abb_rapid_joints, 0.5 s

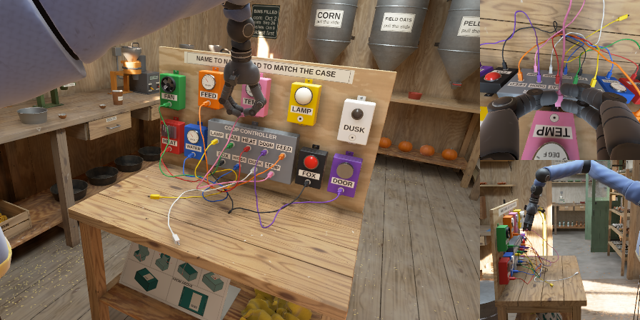R joints 122 32 -118 101 -67 12 57, 858 -161 299, 25 5 -97, -18 98 0, 3, tips 0 -15 159, 15 9 162, -15 12 162. Torso joints 721. Base. Camera -8 -683 542, 80 48 -37, 54 -84 8
MoveAbsJ [122.1,32.3,-117.8,100.5,-66.8,11.9,57.1], vmax, fine, tool0;
g_MoveTo 3.1;
Set_thumb [0.0,-14.9,159.2];
Set_index [15.2,9.1,161.6];
Set_middle [-15.2,12.4,162.2];
Set_torso [721.3];
Set_base [0.0,0.0,0.0];

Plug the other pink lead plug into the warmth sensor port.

MoveAbsJ [121.6,32.1,-117.8,99.8,-66.4,11.4,56.9], vmax, fine, tool0;
g_MoveTo 0.0;
Set_thumb [0.0,1.3,149.2];
Set_index [15.2,-4.9,152.7];
Set_middle [-15.2,-3.5,152.4];
Set_base [0.1,0.0,0.0];
